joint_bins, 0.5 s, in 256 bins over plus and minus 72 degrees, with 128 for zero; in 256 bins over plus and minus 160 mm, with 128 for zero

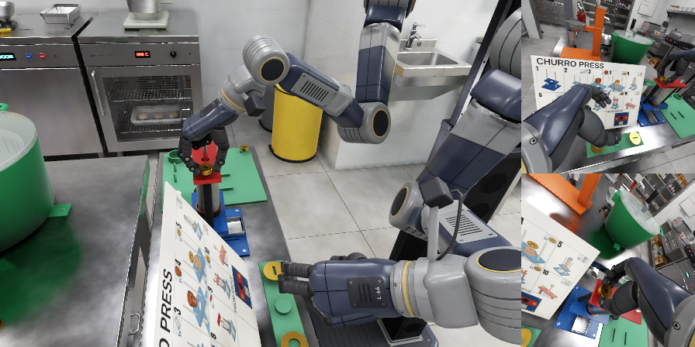R joints -59 41 36 88 -38 -85 16, 527 21 257, 0 0 -100, 100 -6 0, 23, tips 15 26 124, 23 64 125, 6 64 125, -10 43 56, -22 42 51. L joints -1 15 61 106 49 -114 -15, 386 286 251, 7 -74 -67, -100 -9 0, 59, tips 15 -9 124, 23 -84 125, 6 -84 125, -10 -41 66, -21 -39 60. Torso joints 676. Base. Camera 532 580 643, -17 -79 -59, -98 18 4

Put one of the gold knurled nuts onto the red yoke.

142 126 129 132 170 125 67 100 128 121 129 128 136 128 128 135 129 128 127 132 128 127 130 128 128 128 128 128 128 128 157 128 128 128 128 128 128 128 128 128 128 128 128 128 128 128 128 128 128 128
